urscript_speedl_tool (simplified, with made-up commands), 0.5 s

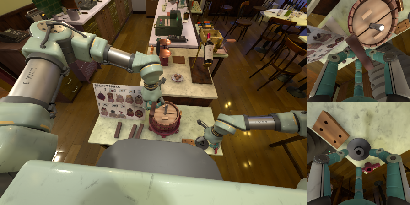R 309 674 201, 0 100 0, 98 0 22, 59, tips 0 -37 146, 33 19 146, -32 19 146. L -11 483 326, 1 100 0, 98 -1 -19, 25, tips 0 27 147, 15 -9 147, -15 -9 146. Base. Head 5 54. Camera 1388, 0 81 58, 100 0 0

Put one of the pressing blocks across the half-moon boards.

right: speedl(in_tool([0.000, 0.000, 0.000, 0.00, 0.00, 0.00]), a=5)
right: rq_move(149)
right: set_thumb([0.000, 0.000, 0.000])
right: set_index([0.000, 0.000, 0.000])
right: set_middle([0.000, 0.000, 0.000])
left: speedl(in_tool([0.051, 0.159, -0.009, 0.00, 0.00, -0.16]), a=5)
left: rq_move(237)
left: set_thumb([0.000, 0.000, 0.000])
left: set_index([0.000, 0.000, 0.000])
left: set_middle([0.000, 0.000, 0.000])
set_base([0.000, 0.000, 0.000])
set_head([0.00, 0.00])
